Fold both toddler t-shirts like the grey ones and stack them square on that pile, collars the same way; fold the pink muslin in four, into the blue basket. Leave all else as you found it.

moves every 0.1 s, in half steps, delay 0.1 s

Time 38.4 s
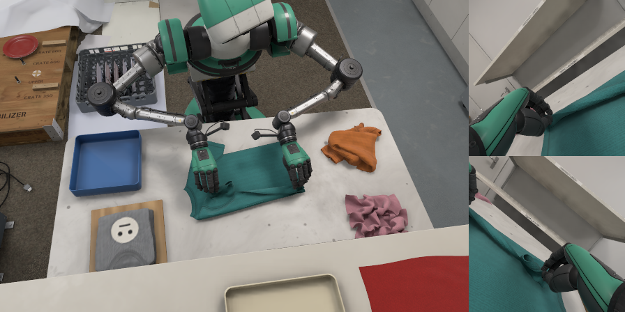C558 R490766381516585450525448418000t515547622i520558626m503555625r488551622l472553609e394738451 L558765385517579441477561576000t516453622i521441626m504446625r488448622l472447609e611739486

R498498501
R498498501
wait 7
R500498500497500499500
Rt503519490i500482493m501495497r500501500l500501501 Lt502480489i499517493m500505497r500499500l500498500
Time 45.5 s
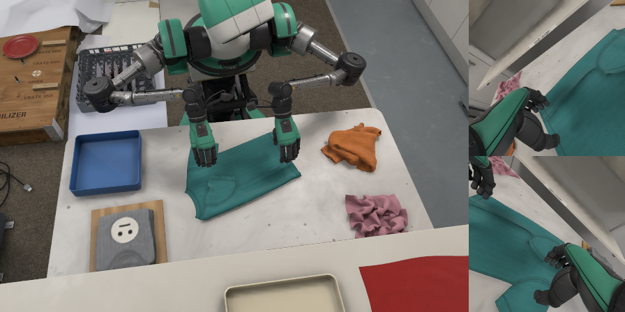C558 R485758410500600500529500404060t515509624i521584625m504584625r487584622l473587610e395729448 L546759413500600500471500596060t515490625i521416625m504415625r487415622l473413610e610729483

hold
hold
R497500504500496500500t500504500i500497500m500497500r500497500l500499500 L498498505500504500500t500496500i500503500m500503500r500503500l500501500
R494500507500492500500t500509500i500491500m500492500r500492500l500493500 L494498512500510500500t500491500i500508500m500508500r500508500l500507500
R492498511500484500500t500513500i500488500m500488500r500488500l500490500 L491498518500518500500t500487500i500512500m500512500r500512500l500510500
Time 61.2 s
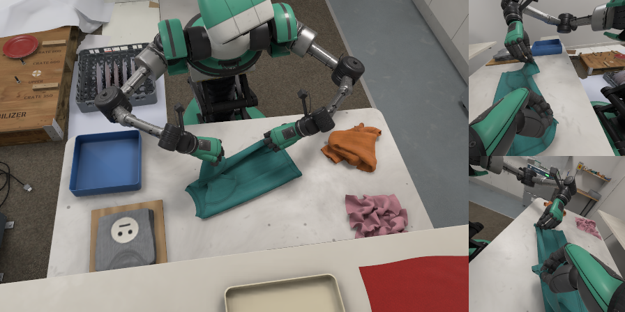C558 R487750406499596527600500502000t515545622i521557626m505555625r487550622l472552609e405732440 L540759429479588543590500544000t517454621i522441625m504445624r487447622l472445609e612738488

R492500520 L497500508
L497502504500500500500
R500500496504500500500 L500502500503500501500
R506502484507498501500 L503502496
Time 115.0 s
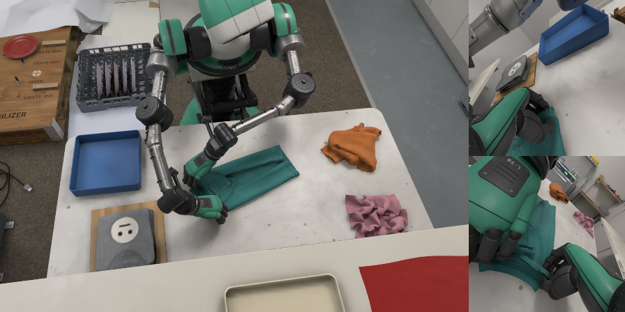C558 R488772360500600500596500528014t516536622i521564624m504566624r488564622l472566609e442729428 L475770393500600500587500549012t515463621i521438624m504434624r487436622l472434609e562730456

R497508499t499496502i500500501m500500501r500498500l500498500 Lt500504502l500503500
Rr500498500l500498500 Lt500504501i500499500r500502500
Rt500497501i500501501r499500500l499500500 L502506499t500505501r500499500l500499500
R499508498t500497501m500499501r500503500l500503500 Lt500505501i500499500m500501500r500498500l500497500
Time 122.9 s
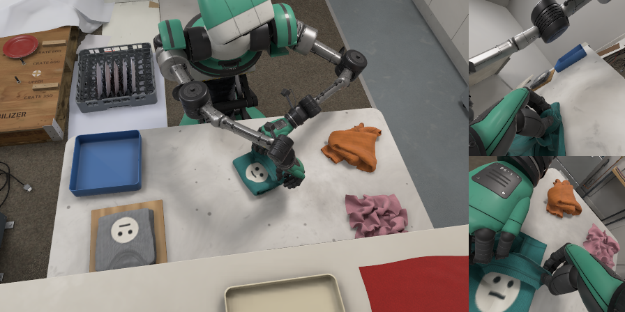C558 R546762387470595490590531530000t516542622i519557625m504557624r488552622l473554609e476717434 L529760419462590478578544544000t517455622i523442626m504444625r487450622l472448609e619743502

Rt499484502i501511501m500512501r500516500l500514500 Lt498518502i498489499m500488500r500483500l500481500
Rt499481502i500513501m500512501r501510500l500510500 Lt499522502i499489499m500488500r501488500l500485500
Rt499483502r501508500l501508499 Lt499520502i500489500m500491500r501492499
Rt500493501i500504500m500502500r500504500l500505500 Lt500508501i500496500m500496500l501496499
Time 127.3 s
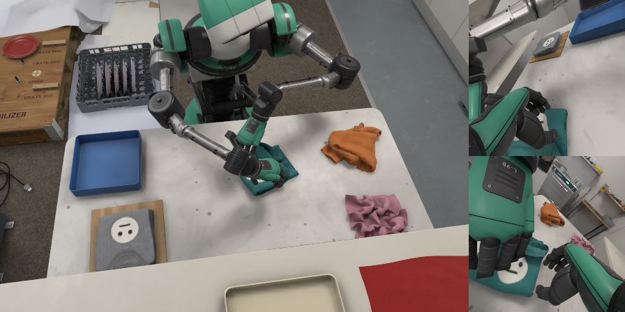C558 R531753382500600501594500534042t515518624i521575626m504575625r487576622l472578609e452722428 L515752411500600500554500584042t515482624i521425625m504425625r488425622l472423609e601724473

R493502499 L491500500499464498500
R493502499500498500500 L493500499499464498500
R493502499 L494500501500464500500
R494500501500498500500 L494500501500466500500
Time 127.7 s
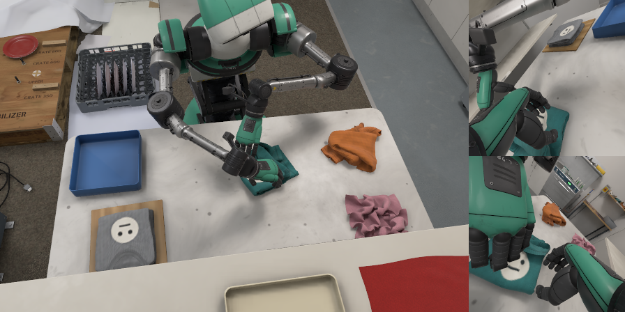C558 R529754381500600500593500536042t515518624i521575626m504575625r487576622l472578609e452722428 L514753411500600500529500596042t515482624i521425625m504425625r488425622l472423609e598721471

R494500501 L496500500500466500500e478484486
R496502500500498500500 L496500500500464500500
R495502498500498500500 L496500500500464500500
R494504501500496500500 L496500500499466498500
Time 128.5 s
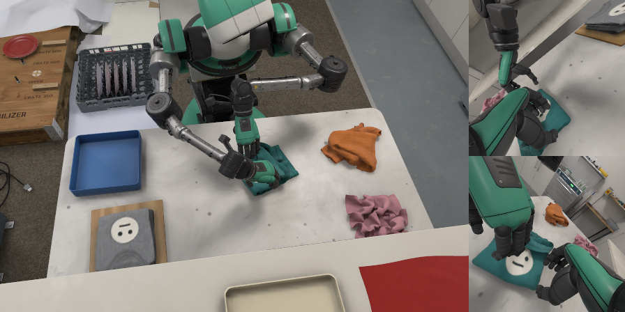C558 R527756381500600500592500539042t515518624i521575626m504575625r487576622l472578609e450723428 L512754411499600500478500598042t515482624i521425625m504425625r488425622l472423609e588718464

R494526505500498500500e485508501 L498528487500476500500
R495526504500496500500 L500528487500476500500
R495524504 L501526488499480498500
R497518504 L500520491499486498500
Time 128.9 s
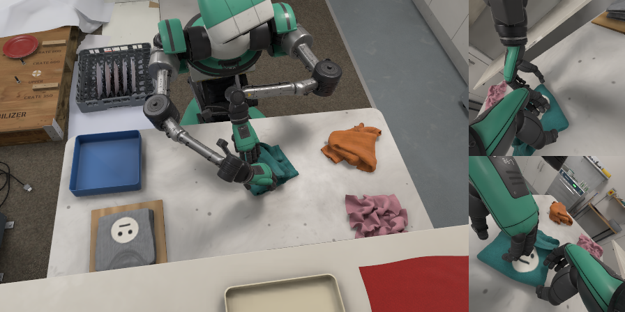C558 R525762382500600500591500541042t515518624i521575626m504575625r487576622l472578609e448726428 L512760408499600500461500592042t515482624i521425625m504425625r488425622l472423609e583720462

R497510504 L499512494500490500500
R499504503 L501506497e497496499
hold
hold
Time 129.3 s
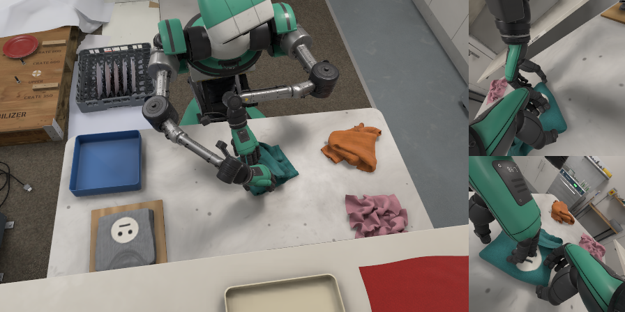C558 R525764382500600500591500541042t515518624i521575626m504575625r487576622l472578609e447727428 L512763406500600500456500590042t515482624i521425625m504425625r488425622l472423609e581721461

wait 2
R500500500 L498500501
R502510499 L498510501
R506524499 L499520498
R508530498 L498526496
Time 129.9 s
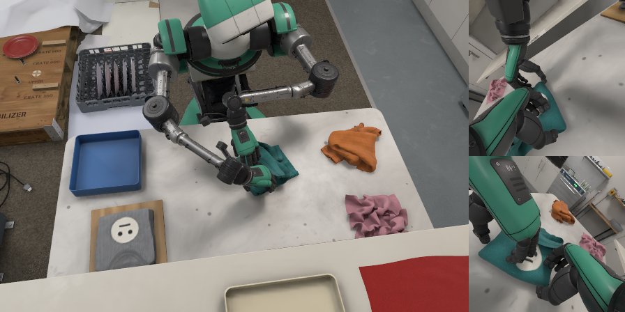C558 R525766382500600500591500541042t515518624i521575626m504575625r487576622l472578609e447728428 L512765407500600500456500590042t515482624i521425625m504425625r488425622l472423609e581721461

R505528497 L498526496
R504518498 L500518500
R500510500 L501508502
R500508500
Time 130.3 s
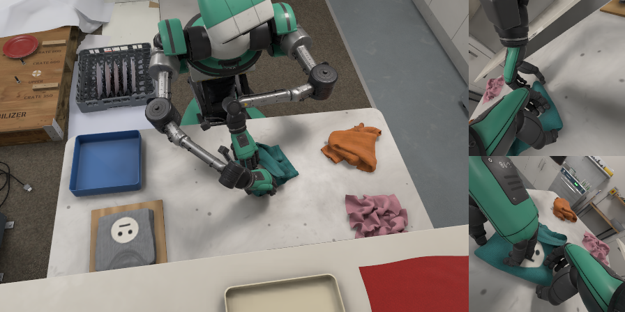C558 R526770382500600500591500541041t515518624i521574626m504575625r487576622l472578609e449730428 L512769406500600500456500590042t515482624i521425625m504425625r488425622l472423609e581724461

Ri501501500
Rm500501500 L500504500
Ri501502500m500502501 L500504500r499499500
L500504500
Ri500503500
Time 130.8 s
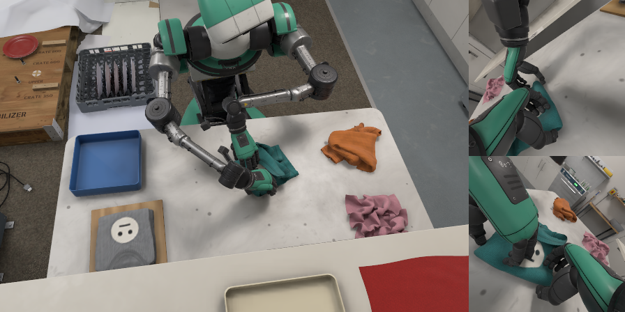C558 R526770382500600500591500541041t515518624i521574625m504574625r487576622l472578609e449730428 L512769406500600499456501590042t515482624i521424625m504425625r487424622l472423609e581724461

R500508500 L500506500
Lm500500501
Rm499503501 L500504500i500501501
Ri500503501
hold
Rm500503501 Lr501500500
hold
Ri500504500 Li500500499
Lm500499500
hold
Rt500502500i500501500m500501500r500496500l500496500 Lt500498500i500501500m500501500r500504500l500504500
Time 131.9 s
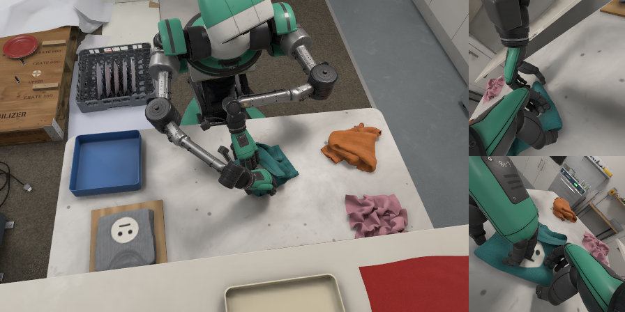C558 R526771382501600500591500541042t515518624i521575625m504575625r487576622l472578609e448731428 L512769406500600499456501590042t515482624i521425625m504425625r488424622l472423609e581724461

Rt501507499i500497500m500499500r500494500l500495500 L500506500t501493499i500504500m500502500r500507500l500506500
Rt500501500i500500501m500500501r500498500l501498500 L502506499t501488498i500507499m500504499
R500506500t500506499i500497500m500498500r500497500l501498500 Lt501486497i500508499m500504499
Rt501513498i500493499m500496500l500498500 Lt501486497i500509498m500505499r500503500l500502500
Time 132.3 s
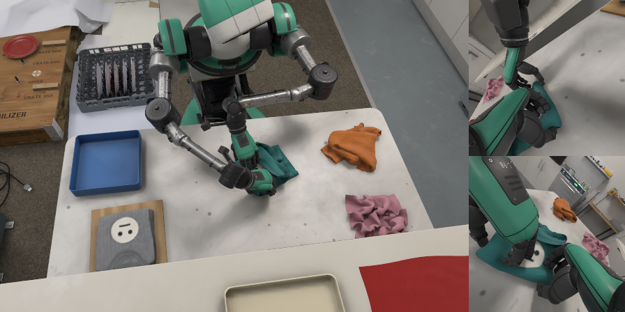C558 R527771382501600500591500541037t515522624i521574625m504574625r487572622l472574609e449731428 L512769406500600499456501590031t515474623i521428625m504428624r488429622l472428609e581724461

R500508500t502522495i500489498m500494499r500497500l500497500 Lt501491498i500507499m500504500r500504500l500503500
Rt502522493i500487497m500493498r500497500l500497500 L500506500t501493499i500507499m500504500r500504500l500504500
R500508500t501514496i500490498m500494499r500496500l500496500 Lt500497500r499504500l500504500
R502506499t500506499r500495500l500495500 Lt500495499i500506499m500504500r499504500l500503500
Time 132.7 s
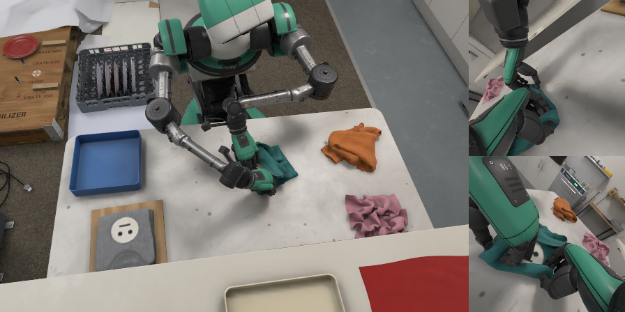C558 R527771382500600500591500541010t517541619i521565624m504568623r488568622l473571609e449731428 L512769405500600499456501590016t516464621i521434624m504432624r488432622l472432609e581724461

R502506499t499501501i500495500m500497501 L500506500t500497499r500504500l500503500
R500508500t499502500i500495499m500497500r500497500l500496500 L499506498t500494499i500507499m500504500r500504500l500503500
Rt499502500i500495499m500497500r500497500l500497500 Lt500496499m500504500r500504500
R502508499t499504499i499494499m500496500r500497500l500497500 L498506501t501490497i500508498m500505499l500502500
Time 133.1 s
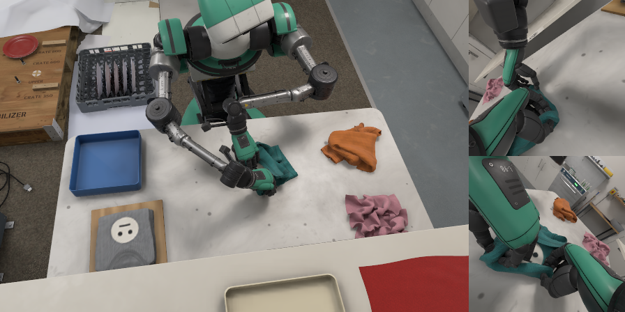C558 R527771383500600500591500541008t517541620i521563624m504565624r488564622l472566610e449731428 L513769405500600499456501590011t516462621i521437624m504435624r487436622l472435609e581724461

Rt499503499i499495499 Li500508498m500505499r500504499l500502500
Rt500510496i499492498m500495499r500498500l500498500 L500508500t501488496i499510498m500506499r500504499l500502500
R502508499t500511496i500491498m500495499 L500506500
Rt501517493i500488496m500493498 Lt502484493i499513496m501507498r500504500l500502500
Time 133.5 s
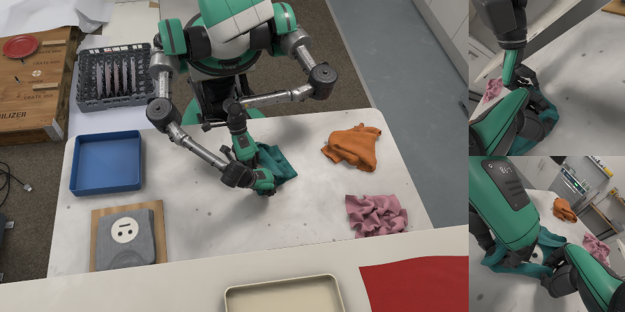C558 R528771383500600500591500541006t517541620i520561624m504563624r488561622l472563610e449731428 L513769405500600499456501590005t516459621i521439624m504438624r487438622l472438609e581724461

Rt501518492i500487496r500499500l500499500 L500508500i500513495r500504500l500503500
R502508499t501520491i499486495m500492497r500498500l500498500 Lt502481492i500515495m501507498r500504500
L500506500m500507498
R502508499500500500500r500498500l500498500 Lt502480491i499516495m500507498r500503499l501501500
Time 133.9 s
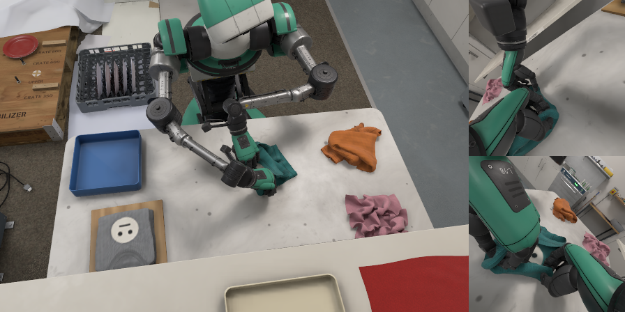C558 R528771383500600500591500541004t517542621i521561624m504562624r488559622l472561609e449731428 L513769404500600499456501590003t516458621i521439625m504440624r487441622l472441609e581724461

R502508499t501520490i500485495m501492497r500498500l500498500 Lt502480490i499517494m500508497r500504499l500502500
R504508498 L500508500t502479490i499518494
L500506500m500508497l500502500
Rt501521490m500492497 L500506500i500518493
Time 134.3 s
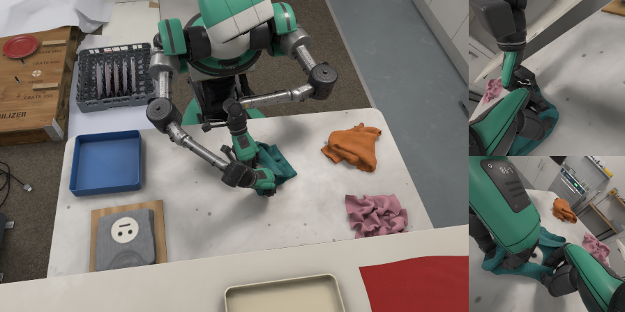C558 R528771383500600500591500541004t518542621i522560625m504561624r488557622l472559609e449731428 L513769404500600499456501590002t516458621i520440625m504441624r487443622l472443609e581724461

R502508499m500491497 Lt503478489i500518493m501509497r501503500l500502500
Rr500499500l500499500 L500508500t503477489
Rt501522490i498485494 Li499518493r500503499
Lr500503499
Ri499484494 Li499519493
Rm501491497r500499500
Rt502522489l500499500
Lt502476488m500509496r500503499
Rt501523489m500490496 Ll501501500
hold
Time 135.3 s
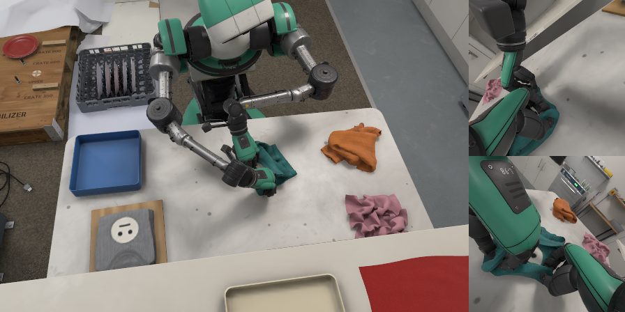C558 R529770383500600500591500541003t518542622i522560625m504560625r488555622l472557609e450731428 L513769404500600499456501590002t517458622i521440626m504442625r487445622l472445609e581724461

hold
hold
Ri498483494
hold
Rr500499500
R501508497l501499500
Rt502524488i500483493
hold
Rm501490496
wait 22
L498506501
R502502499 L501500502
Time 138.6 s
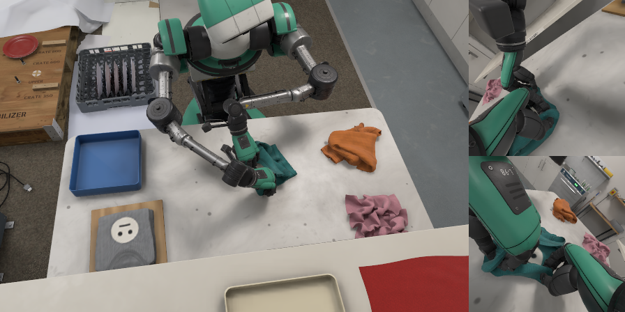C558 R529770383500600500591500541003t517542622i520560625m504560625r488554622l473556609e450731428 L513769404500600499456501590002t517458622i521440626m504442625r487445622l473446609e581724461

R504494498 L503494501
R506482499 L503482501
R507470501 L504468503i499520492
R505458502 L506458504
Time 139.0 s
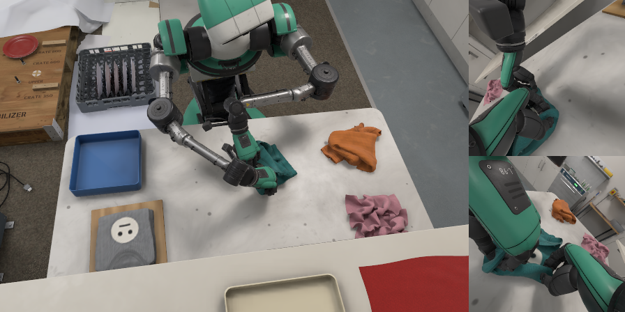C558 R530768383500600500591500541003t517542622i520560625m504560625r488554622l473556609e450730428 L513766404500600500456500590002t517458622i521440626m504442625r487446622l473446609e581723461

R506454504 L508456503
R506454504 L506454504
R508454503 L505454502
R506452504 L505454502e501474502
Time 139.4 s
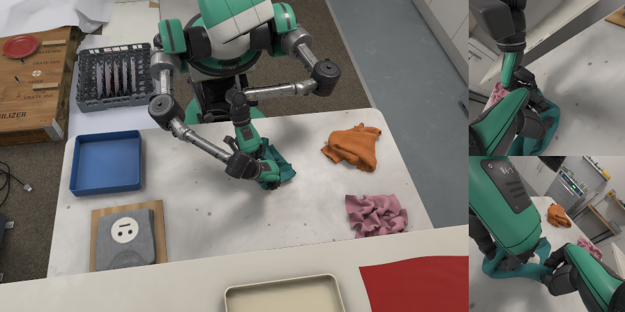C558 R531758384500600500591500541003t517542622i520560625m504560625r488554622l473556609e452726428 L515756405500600499456500590001t517458622i522440626m504442625r487446622l473446609e582720462

R504452505 L505452502
R503452505 L504452505
R503450505500502500500 L505450506500502500500
R503450505500506500500r500499500e502470504 L506448508500506500500e508464507
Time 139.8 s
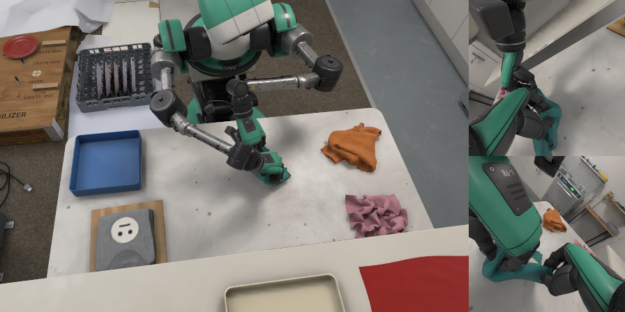C558 R532747385500600500591500541003t517542622i520560625m504560625r488554622l473556609e454721428 L516746405500600500456500590001t517458622i522440626m504442625r487446622l473446609e583715462

R500448504500508500500 L506448508500508500500e511452515
R498448505500510500500 L505448511500510500500e511458515
R496452506500512500500 L505450511500510500500
R498454505500512500500 L506454508500512500500
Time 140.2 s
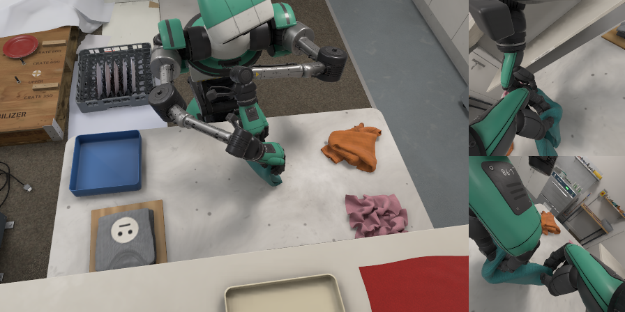C558 R532736386500600500594500535003t517542622i520560625m504560625r488553622l473556609e454715428 L517735407500600499462501593001t517458622i522440626m504442625r487447622l473446609e584706465

R497458504500512500500 L508458507500512500500
R497464504500512500500 L506464508500512500500
R495470503500512500500 L505470506500512500500
R494474501500512500500 L504474505500514500500
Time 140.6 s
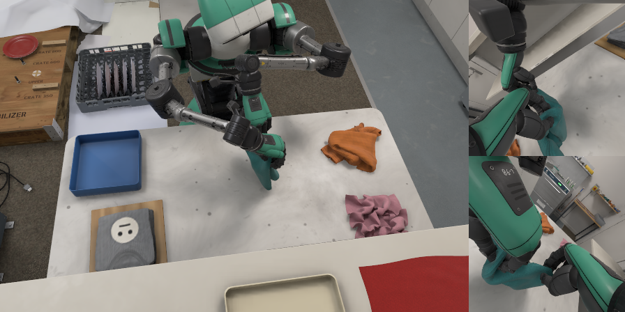C558 R531728386500600500597500526003t517542622i520560625m504560625r488553622l473556609e453711429 L519726409500600499471501596001t518458622i522440626m504442625r487447622l473446609e586703467

R493474499500514500500 L505474506500514500500
R491476500500516500500 L505476506500514500500
R492476502500516500500 L504476505500514500500
R492478502500516500500 L504478505500516500500
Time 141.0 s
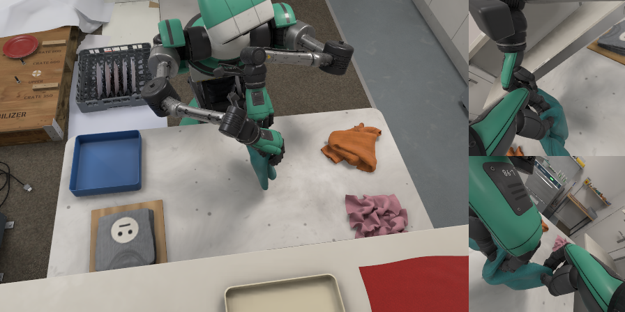C558 R530722386500600500599500515003t516542622i520560625m504560625r488553622l473556609e450709429 L520721410500600499481501598001t518458622i522440626m504442625r487447621l473446609e589702468

R491480500500516500500 L504478505501518502500r500501500
R489482501500516500500e479486503 L506480504501518502500
R488482499498518501500 L506482504500518500500
R487482500498520501500t503524488 L504484505500518500500m500509497
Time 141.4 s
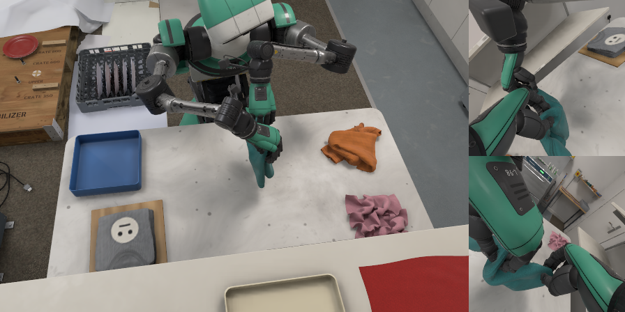C558 R527718386500600500600500503003t516542622i520560625m504560625r488553622l473556609e446706429 L521716411499600499494501600001t518458622i522440626m504443625r487447622l473446609e591702470

R487486500500520500500 L504486503500520500500
R487488500500520500500 L505488502500520500500
R487490500500520500500 L505490502500520500500t501475488r500501500l500501500
R487492502500520500500 L504492500500520500500
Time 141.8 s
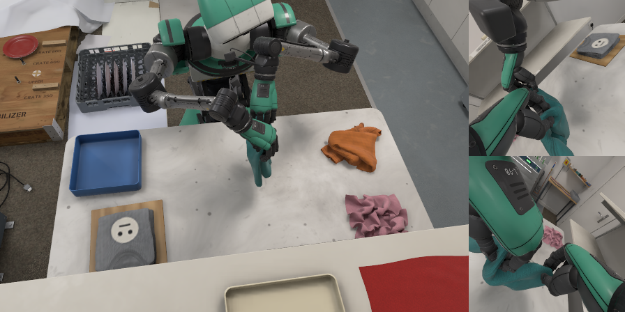C558 R525715385500600499599500488003t516542622i520559625m504560625r488553622l473556609e441705430 L522713411499600499509501600001t519458622i522440626m504443625r487447622l473446609e593703471

R487494502500518500500 L503496501500518500500m501509496e510500506
R489496501500514500500 L503498501500512500500i498521492r500501500
R493498499500508500500 L501498502501508502500
R496498502500504500500i500483493 Li497521492l500501500
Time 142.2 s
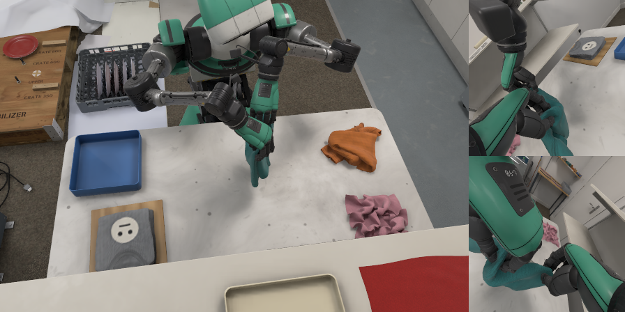C558 R522714385500600499597500476003t515542622i520559625m504560625r488553622l473556609e437704430 L523713411499600500520501598001t520458622i524440626m504443625r487448622l473447609e595704472

R498500501 L500500500500502500500t499474487r501502500
R500500500 Lm501510496
hold
Rl500499500
